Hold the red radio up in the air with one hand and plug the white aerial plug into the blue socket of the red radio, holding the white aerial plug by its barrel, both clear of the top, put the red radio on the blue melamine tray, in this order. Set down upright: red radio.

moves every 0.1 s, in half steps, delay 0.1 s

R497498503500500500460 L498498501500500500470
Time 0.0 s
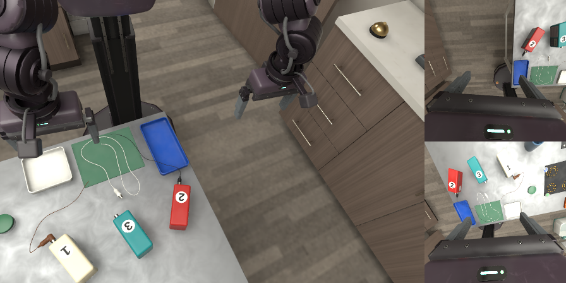C560 R447635316500600500405500468110e386552361 L549637349500600500405500468110e553555424

R499500504500498500460 L492498498
R503504505500496500460 L484500489500502500500
R508510507500494500500 L474502474498504499500
R512514508500492500460 L462500458498506499500
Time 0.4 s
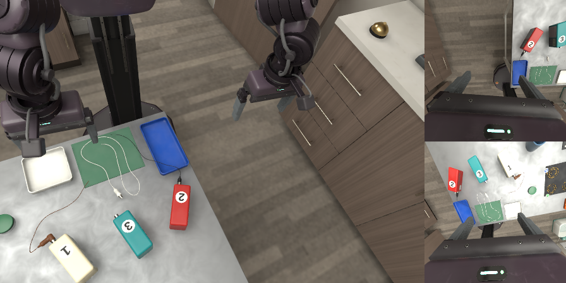C560 R448635317500600500406500466093e387552361 L547637347500600500405500469102e552555423

R516520511500486500460 L450498444498510499500
R518524511500482500466 L437496432496514499500
R519530512501480498500 L431496424494516498500e433506430
R523540515501476498500 L427496421494518498500e423510428
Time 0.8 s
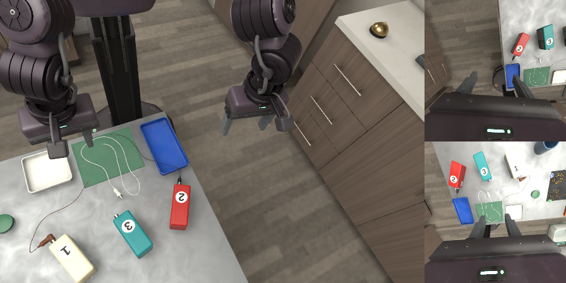C560 R452640318499600500410500456038e389553360 L536637333500600498403500477080e544556412

R522550517498474499500 L427502421494520500500e421518429
R523558515498474499500e523532478 L429508423494520500500
R521562512500476500500e520542473 L433520424494520498500
R518564509500480500500e521540477 L436532425494518498500
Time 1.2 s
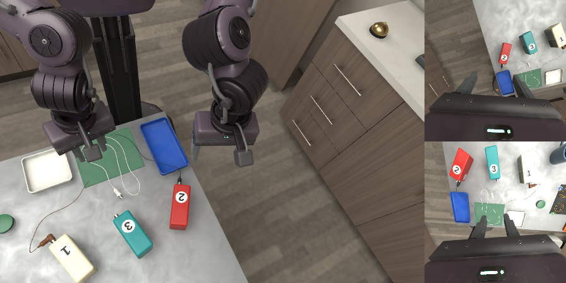C560 R457652321500600500421500439037e393558357 L520638315500600494400500492080e528559398

R512562508500486500500e520534483 L444550436496516501500
R506554508500492500500e517530484 L456566450496514501500e441580452
R505544506e514526487 L474568469496508499500e461576464
R505536506e510528488 L487564486e476560476
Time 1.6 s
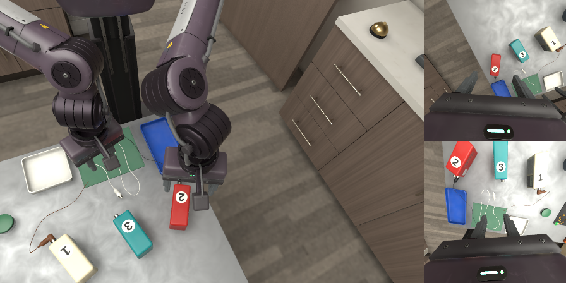C560 R459665322500600500427500432037e396565352 L508650301500600492400500504080e512571387

R503526505e503528488 L497552497
R501516504e501526490 L499536502
R499510504 L501520504
hold
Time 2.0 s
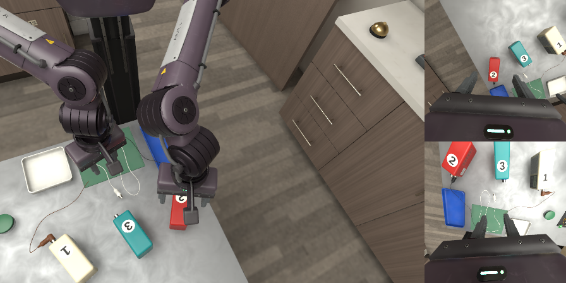C560 R460671322500600500427500432037e396570350 L507660299500600492400500504080e509580383

hold
hold
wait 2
R501498504 L501498511
R500496506 L502498513
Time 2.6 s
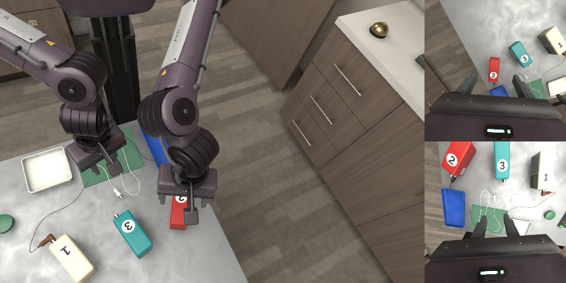C560 R460671322500600500427500432037e396571350 L507661299500600491400500504080e509581383

hold
L502498509
L500498508500502500500
hold
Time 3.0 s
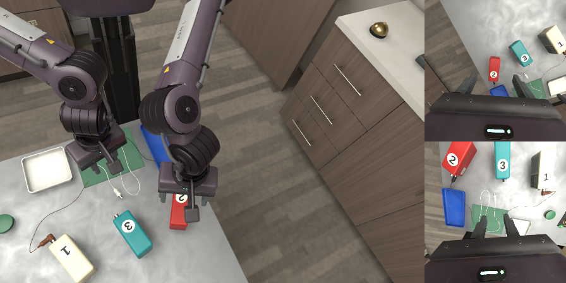C560 R460671323500600500427500432037e396570350 L508661300500600491400500504080e511579384

R499502502 L500502506
R501510502e505516497 L500510506e493520496
R501522502e504530499 L500524506e493534496
R499536502e504542499 L500538506e493548496
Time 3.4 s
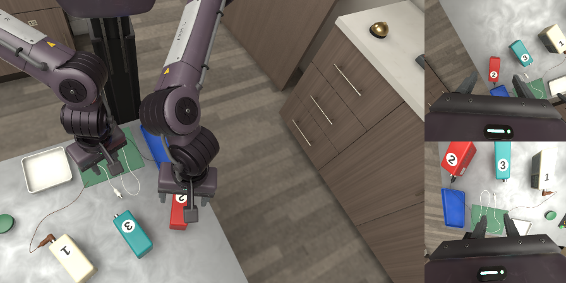C560 R460673323500600500427500432037e396572350 L507662300500600491400500505080e511580384

R499546502e505548497 L501546504e493556496
R499548502e505548497 L501548504e493556496
R499546502e505548497 L500546506e493554496
R499542504e504544499 L500542506e495550496
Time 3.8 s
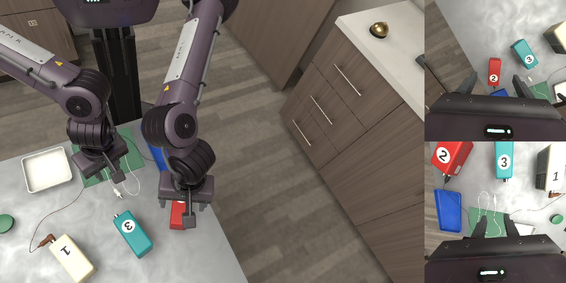C560 R460683323500600500427500432037e396581350 L508673300500600491400500505080e511590384

R501538504e504542499 L500538506e493550496
R501534504e504540499 L500534506e493548496
R501534502e504540499 L500534506e493546496
R499534502e504540499 L500536506e492546498
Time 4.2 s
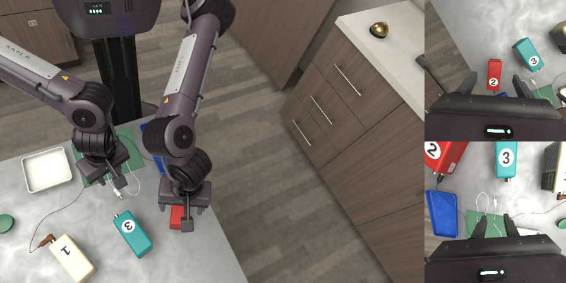C560 R460693323500600500427500432037e396592349 L508682300500600491400500505080e511600384

R499536502e504540499 L500536506e492548498
R499536502e504540499 L500536506e493548496
R501534502e504538499 L501534504e493546496
R501528504e504536501 L501530504e492542498
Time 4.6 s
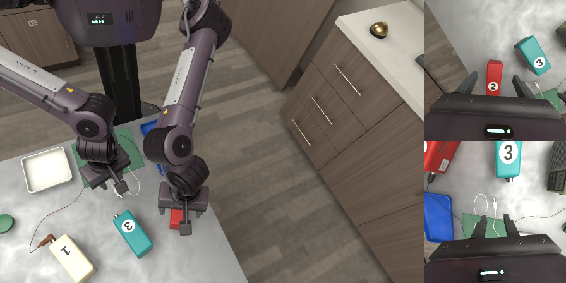C560 R460700323500600500427500432037e396598349 L508690300500600491400500505080e511607384

R499518504e503528503 L500518506e492536500
hold
hold
hold
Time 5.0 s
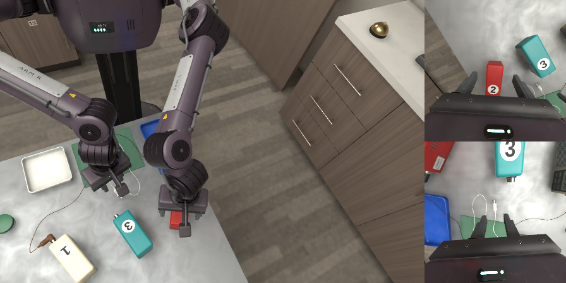C560 R460703323500600500427500432037e396603350 L508693300500600491400500505080e511612384

hold
hold
R502508501500498500488 L501512504
R501518502 L501522504
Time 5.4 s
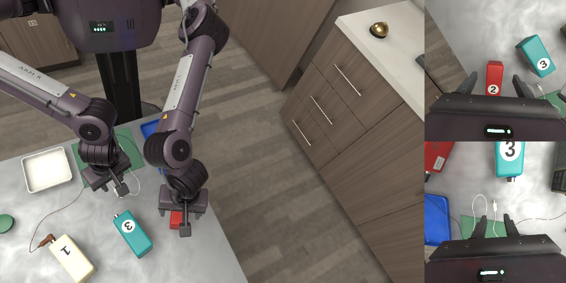C560 R460703323500600500427500432037e396603350 L508693300500600491400500505080e511612384

R501530502500498500500 L501538502
R502540501 L501550502
R502544501498498499500 L501552502
R499540502 L501548502
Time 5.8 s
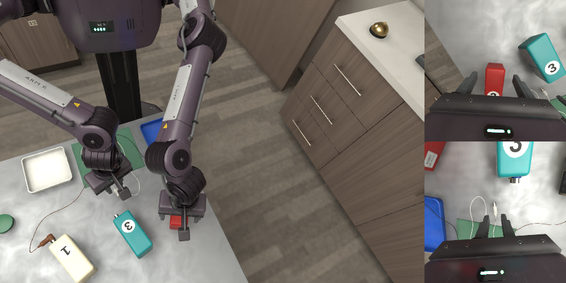C560 R460711322500600500428500431025e398607349 L508702300500600492400500505080e511617383

R499534502 L499542504498498501500
R499528502 L498534506
R501522502 L503528505500500500500
R501518502 L501524504
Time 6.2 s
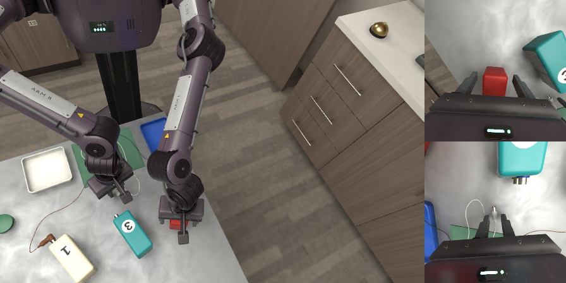C560 R460719323500600500428500431025e399612347 L508712299499600491400500504080e510624382

R499512502e504522495 L499514504
R499508504e497520495 L500508506
L500504506
R499500502
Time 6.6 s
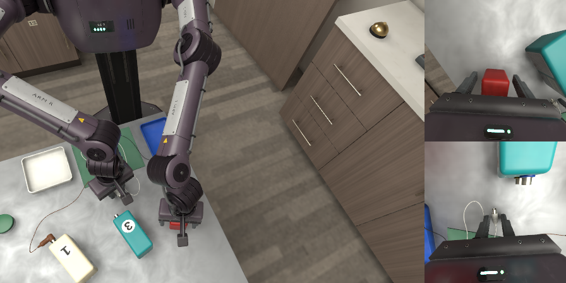C560 R460721322500600500428500431025e399615346 L508715299500600491400500504080e509626381

hold
R499500502500500500474 L500498506500500500460
L500498506500500500460
L500498506500500500460
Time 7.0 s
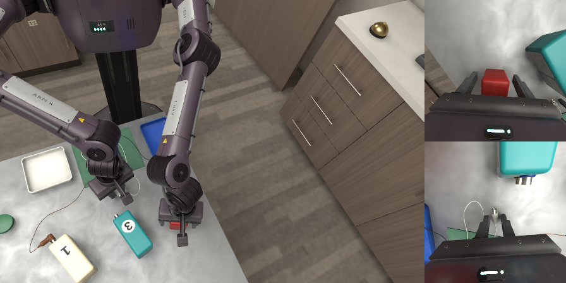C560 R460721322500600500428500431025e399615346 L508715299500600491400500504080e509627381

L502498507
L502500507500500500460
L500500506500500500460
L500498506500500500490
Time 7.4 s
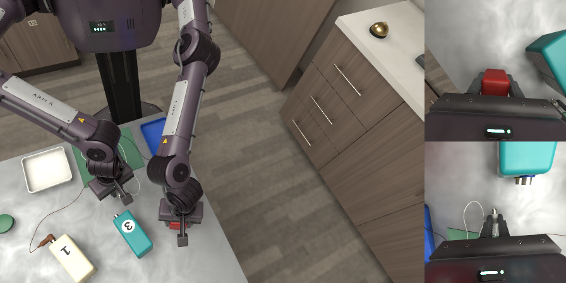C560 R460721322500600500428500431011e399615346 L508715299500600491400500504050e509627381

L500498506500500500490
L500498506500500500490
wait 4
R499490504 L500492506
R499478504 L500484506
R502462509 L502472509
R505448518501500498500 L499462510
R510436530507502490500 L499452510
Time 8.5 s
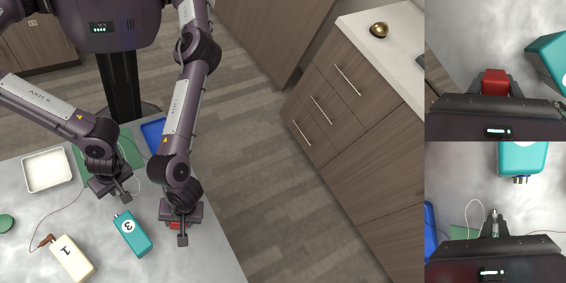C560 R460717323500600500428500431011e397613347 L508712298500600491400500504050e509625381

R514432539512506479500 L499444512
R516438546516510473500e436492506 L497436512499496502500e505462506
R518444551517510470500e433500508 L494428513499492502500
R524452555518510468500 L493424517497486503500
